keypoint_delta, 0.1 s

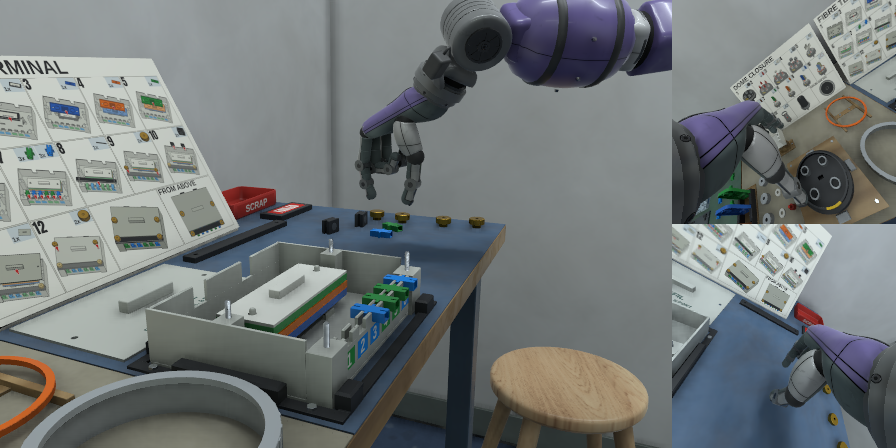R 67 154 756, 0 100 0, -78 0 63, 25, tips 15 19 125, 15 75 126, 7 43 74, -10 40 66. L -212 -10 151, 0 100 0, 91 0 -42, 96, tips 15 12 123, 21 -106 124, 4 -106 125, -13 -107 122. Base. Camera 245, 0 25 97, 100 1 0

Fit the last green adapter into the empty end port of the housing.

R508505555495500502505500500t500500500m500500499r500500499 L500500500500500500500500500 B500500500
